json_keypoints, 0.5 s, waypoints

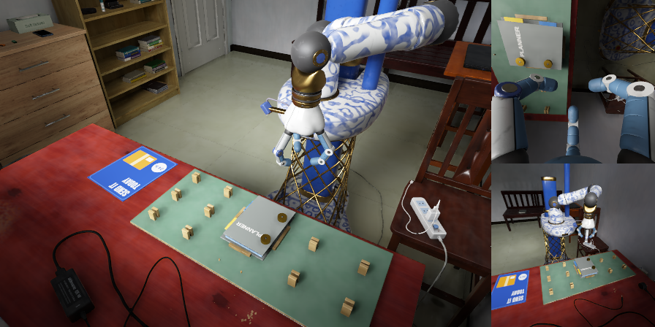R 468 118 929, 0 0 -100, -88 47 0, 51, tips 0 -34 135, 29 17 134, -29 17 135. Base. Camera 1037 323 1377, -67 -42 -61, -52 86 -2
{"arm": {"points": [468.0, 117.7, 1049.3, 499.2, 101.2, 929.2, 436.1, 134.7, 929.5], "thumb": [0.0, -33.9, 134.7], "index": [29.1, 17.0, 134.4], "middle": [-28.8, 17.2, 134.8]}, "base": [0.0, 0.0, 0.000]}

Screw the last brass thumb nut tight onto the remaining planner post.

{"done": true}
